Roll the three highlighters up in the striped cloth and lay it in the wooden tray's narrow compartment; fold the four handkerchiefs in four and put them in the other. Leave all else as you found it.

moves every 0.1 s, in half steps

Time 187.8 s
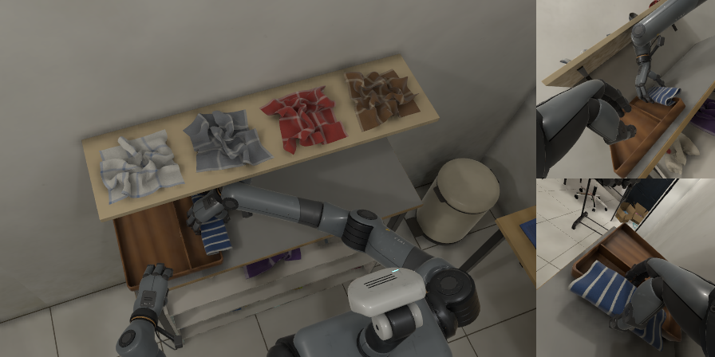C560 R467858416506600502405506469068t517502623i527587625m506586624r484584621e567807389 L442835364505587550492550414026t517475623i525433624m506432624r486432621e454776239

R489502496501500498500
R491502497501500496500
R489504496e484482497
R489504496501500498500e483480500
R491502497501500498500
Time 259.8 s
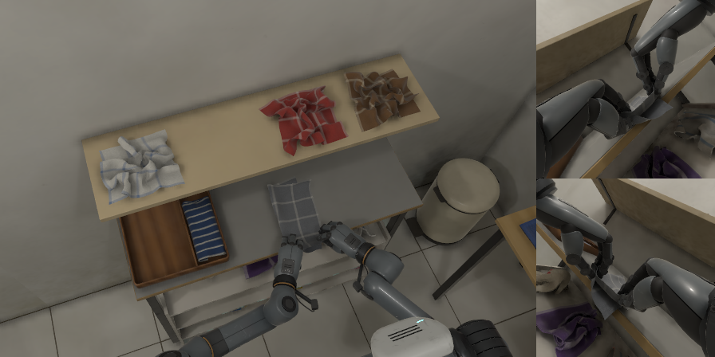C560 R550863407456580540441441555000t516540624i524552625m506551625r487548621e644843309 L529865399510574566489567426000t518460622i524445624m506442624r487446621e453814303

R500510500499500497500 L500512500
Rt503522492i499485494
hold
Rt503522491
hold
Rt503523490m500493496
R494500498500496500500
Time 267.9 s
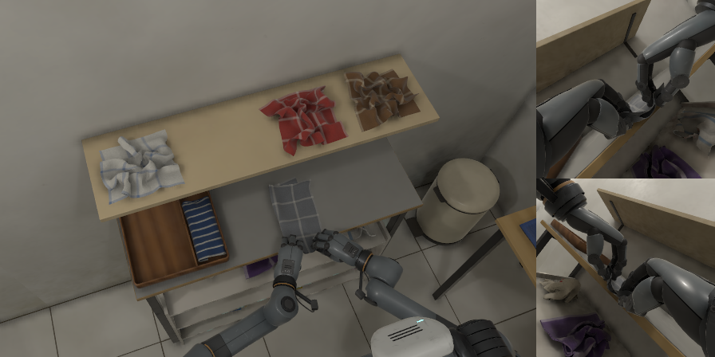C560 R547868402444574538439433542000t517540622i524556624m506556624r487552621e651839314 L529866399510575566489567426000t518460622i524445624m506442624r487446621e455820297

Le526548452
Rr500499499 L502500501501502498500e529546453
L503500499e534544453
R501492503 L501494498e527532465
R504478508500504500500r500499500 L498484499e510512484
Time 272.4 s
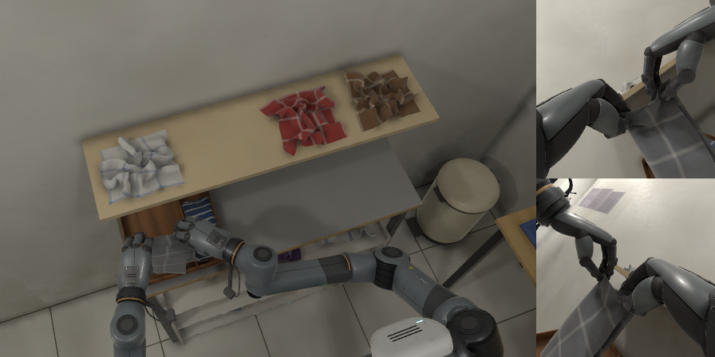C560 R455801383435567536442426533000t517541622i524556624m506556624r487551621e584816367 L435801376498567574501574433000t517460622i524445625m506443625r487449621e449795238

Li500504498
hold
Li500505498m500502499r500501500
hold
hold
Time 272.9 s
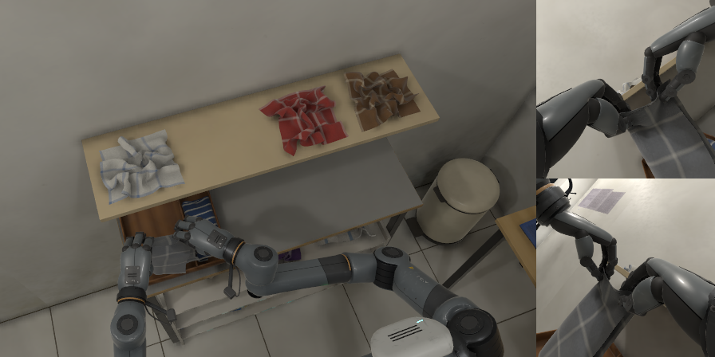C560 R455801383435567536442426533000t517541622i524556624m506556624r487551621e584816367 L435801376498567574501574433000t517460622i524445624m506444624r487450621e449795238

L500500500
hold
R500500494 L500500494
R498500482501500498500 L497500484
R494504468 L494504470498500499500
R492510457499502497500 L490512456496500499500
R488522456498502495500 L489524454496500501500
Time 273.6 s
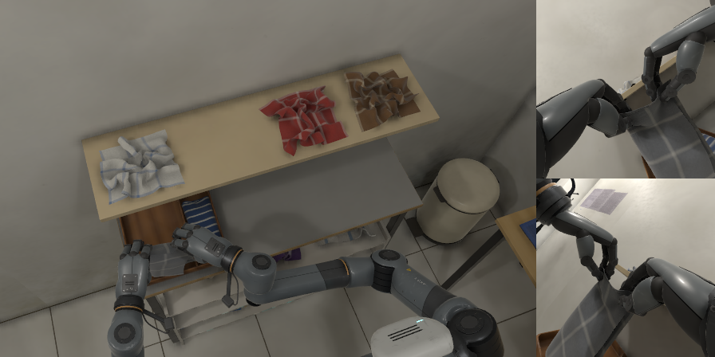C560 R453802377436568536441427533000t517541622i524556624m506556624r487551621e582817365 L434802370498568573502573432000t517460622i524445624m506444624r487450621e452795233

R485534465498500495500 L487536466496500501500t501494498
R486546480498500495500e492508487 L486548480494500498500t500495498
R489552490e496510488 L487554489
R492554493499500497500e501514485 L491556495496500501500
R494556494499500497500e501516485 L495556496
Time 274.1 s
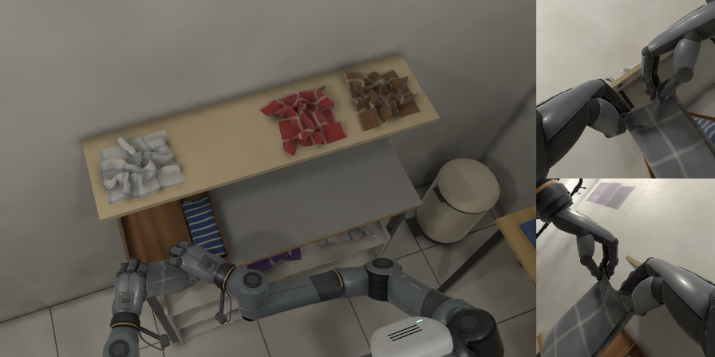C560 R450814371439571535438430535000t517541622i524556624m506556624r487551621e580820361 L430815364498571570502570429000t517460622i524445624m506444624r487450621e456801230

R496556499499500497500 L496554501496500501500
R495554509497500497500 L497552509
R493550521497500497500 L493552519496500501500
R490548528497500497500e497498501 L490548528496500501500
R488542534499500497500e495482515 L489542536496500501500
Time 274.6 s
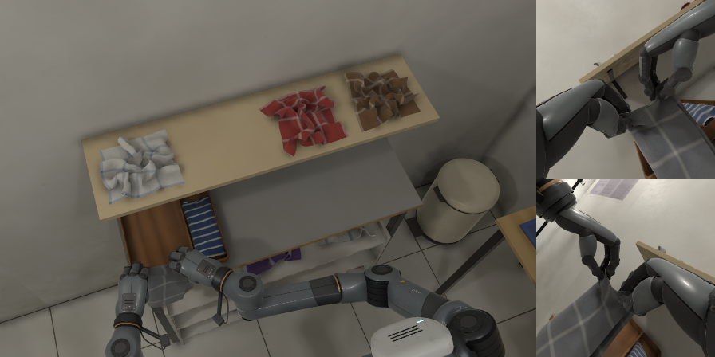C560 R448829374441574534436432537000t517541622i524556624m506556624r487551621e580823358 L429829367498573568502568427000t517460622i524445624m506444624r487450621e456808235

R487536542499500497500e492478516 L487536542t501494498
R486532546e489478513 L486530546
R484528545e486474514 L484524545t501492497i499507498m500503499
R483522547e483470513 L483520547t501490497
R484516552e480466514 L482516551t501491497
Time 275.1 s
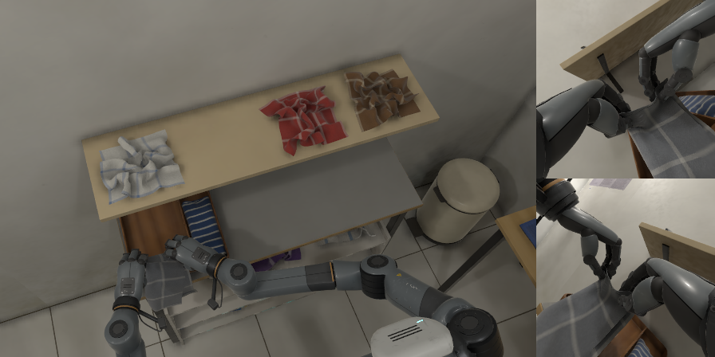C560 R444837387442574533436433537000t517541622i524556624m506556624r487551621e576816362 L424838380498574567502567426000t517460622i524445625m506445624r487450621e453814248

R485512548e478464514 L485510548t501490497i499508497
R489506538e481468510 L489506536t502488496i499509497m500503499
R492502523e487476506 L492502523500500500500t501489496
R497498509 Lt501495498i500506498m500501500r500501500
L500498500
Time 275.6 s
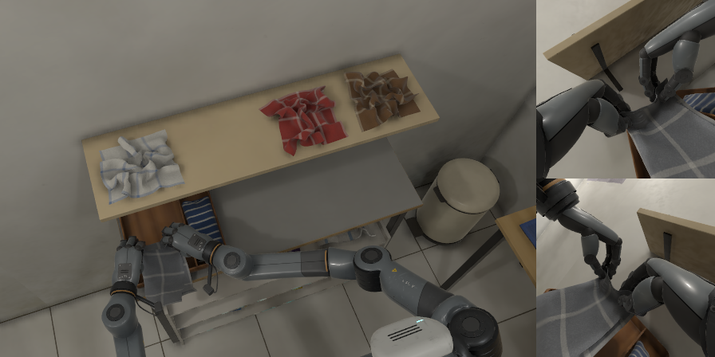C560 R441839395442574533436433537000t517541622i524556624m506556624r487551621e572809364 L421839388499574567502567426000t517459622i524445625m506446624r487450621e450815257

hold
Lt501494498
hold
hold
hold
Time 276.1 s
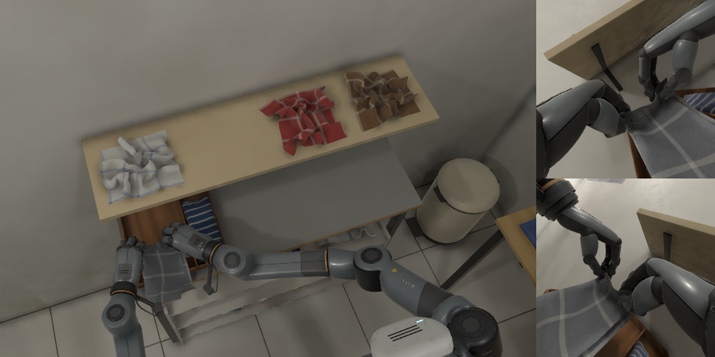C560 R441839395442574533436433537000t517541622i524556624m506556624r487551621e572809364 L421839388498574567502567426000t517460622i524446625m506446624r487451621e450815257

hold
hold
hold
hold
R504486489 L503484491
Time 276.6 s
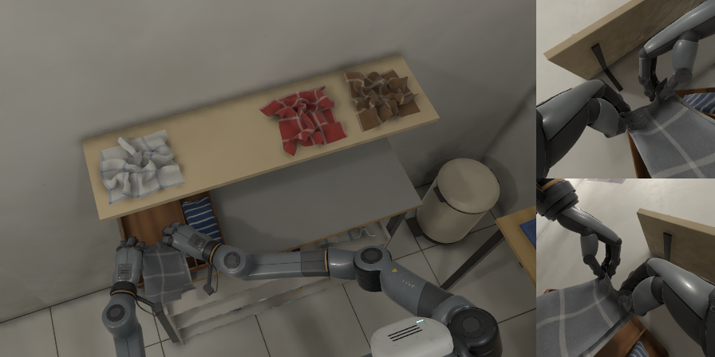C560 R441839395442574533436433537000t517541622i524556624m506556624r487551621e572809364 L421839388498574567502567426000t517460622i524446625m506446624r487451621e450815257

R509470475502500501500 L508468477
R515450463 L513450462502500501500
R518436455503500503500 L516436455504500501500
R519432454e519480526 L517430453504500499500t501492498i499506498m500502499
R518430455501500503500e515474524 L517428453504500499500t501491497i499507497
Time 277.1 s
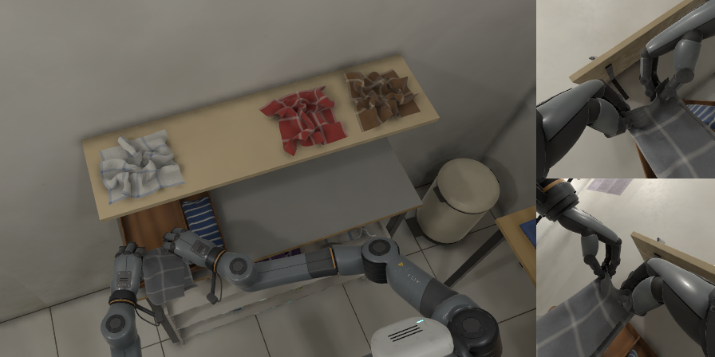C560 R444825385441573534437431536000t517541622i524556624m506556624r487551621e577806370 L425825378498573569502569427000t517460622i524446625m506446624r487451621e450807245

R521428459501500504500e514476522 L517428457504500499500t501489496i499508497m500503499
R523428464502500505500e514478520 L522428463t502487495i499510496
R530428468 L529426466504500501500t502485494i499511495m500504498
R537430473501500503500 L536430470504500499500t502484494i499512495
R553450483 L551452482
